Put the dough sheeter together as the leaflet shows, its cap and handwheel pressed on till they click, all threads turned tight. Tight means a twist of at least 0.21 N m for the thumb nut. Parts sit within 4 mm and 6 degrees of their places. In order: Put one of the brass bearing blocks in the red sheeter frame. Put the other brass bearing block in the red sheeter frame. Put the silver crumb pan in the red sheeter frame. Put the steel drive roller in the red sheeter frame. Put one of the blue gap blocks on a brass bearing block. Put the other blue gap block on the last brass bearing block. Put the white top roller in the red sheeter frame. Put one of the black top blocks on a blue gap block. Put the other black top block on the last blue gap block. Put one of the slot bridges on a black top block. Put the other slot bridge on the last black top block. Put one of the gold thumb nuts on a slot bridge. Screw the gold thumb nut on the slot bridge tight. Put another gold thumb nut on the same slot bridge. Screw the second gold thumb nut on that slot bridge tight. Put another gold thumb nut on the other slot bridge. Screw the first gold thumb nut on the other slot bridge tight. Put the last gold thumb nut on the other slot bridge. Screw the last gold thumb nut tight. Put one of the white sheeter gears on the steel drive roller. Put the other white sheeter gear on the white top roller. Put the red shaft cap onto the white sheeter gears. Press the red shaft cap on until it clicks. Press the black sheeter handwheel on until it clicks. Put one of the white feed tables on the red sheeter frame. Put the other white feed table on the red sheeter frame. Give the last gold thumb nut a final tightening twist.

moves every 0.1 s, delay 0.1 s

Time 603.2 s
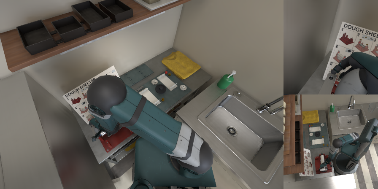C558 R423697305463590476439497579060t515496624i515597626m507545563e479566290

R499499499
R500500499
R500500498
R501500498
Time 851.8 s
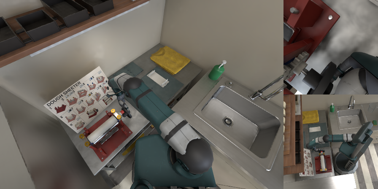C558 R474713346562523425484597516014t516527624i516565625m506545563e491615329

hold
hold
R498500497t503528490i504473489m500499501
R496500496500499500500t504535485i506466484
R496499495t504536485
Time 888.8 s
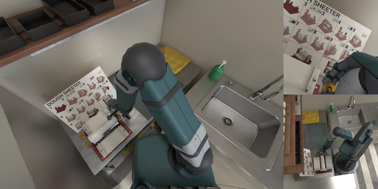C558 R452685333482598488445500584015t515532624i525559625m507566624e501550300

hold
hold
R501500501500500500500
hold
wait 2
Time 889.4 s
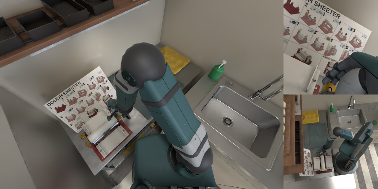C558 R452685333482598489445500583015t515532624i524558625m507566624e501551300

Rt502522492i498492497m499488496
Rt500504499i500499500m500498500
Rt500498500i500502500m500501500
Rt500497500i500504500m500504500
Rt500493500i500509500m500507500
Rt500493500i500510500m500507501
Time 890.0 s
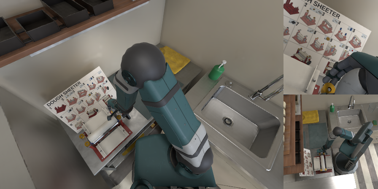C558 R452685333482598489445500584023t516528624i525562625m507569624e501551299

Ri499507500m500502501
Rt500499500i499502500m499498500
R500500500501497498500
R500499501505489493500
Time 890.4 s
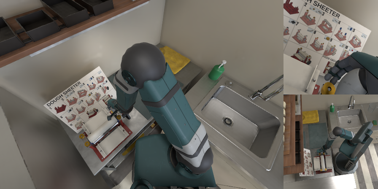C558 R452685333482598489445500583034t515523624i524570625m506572625e501551299

R500499501509481489500m500499500
R499499499511477488500
R498500497512476489500
R498500496513477490500
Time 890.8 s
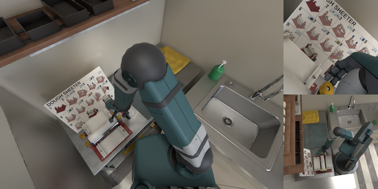C558 R453685333500600500423500564032t515523624i524570625m506570625e501550298

R499500496514477491500
R500500496515476492500
R500500496514480494500t500504500i500496500m500496500
R500500498508490497500
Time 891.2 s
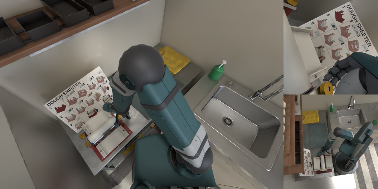C558 R453685333509597523406500534032t515523624i524570625m506570625e500550297

Rt500504500i500496500m500496500
R500500500500500500500t500503500i500496500m500496500
Rt500503500i500496500m500496500
Rt499500500i500496500m500501500
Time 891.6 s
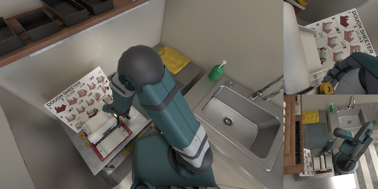C558 R453685333508596528404500529022t516528624i524564625m506566625e499550296

Rt500498500i500495500
Rt501510498i499496499m500494498
Rt502523493i498490496m500488496
Rt502523493i498490496m499488496
Rt502525491i498488496m499487495
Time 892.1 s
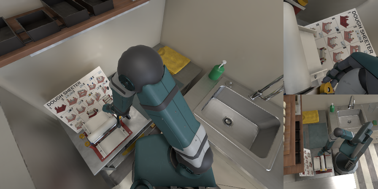C558 R453685332508596527404500529018t516530624i524562625m507564625e499550296

Ri498488496
R500500500498502501500
R500500501495507502500
R500500502492512503500
R500500503491514504500t503526489m500486494
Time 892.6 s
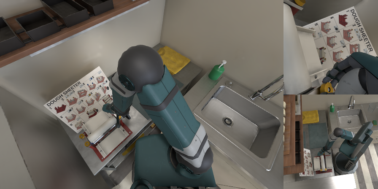C558 R452685332508597524406500533018t515530624i524561625m506564625e499550296

R501500503491514504500t505530487i497487495m499484493
R501500503491514504500t506533485i497486494m499483492
R501500503492514505500t507535484i497485494m499482492
R502500504492514506500m499481492
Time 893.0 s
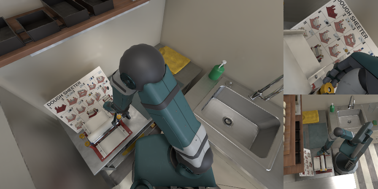C558 R452685333506599509414500551017t512530624i523560625m506565625e500550297

R502500504493514506500t510535484i498486494
R503500504493514506500
R503500504493514506500
R503500504493514507500
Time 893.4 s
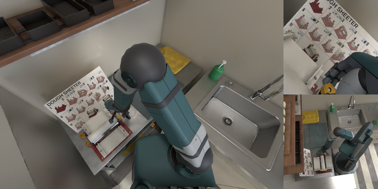C558 R452685333498600498426500567017t510530624i524558624m506565625e501550298

R503500503493515507500t512535484
R503500503494514508500
R503500504495512507500
R502500503497507504500t515534484m500480491
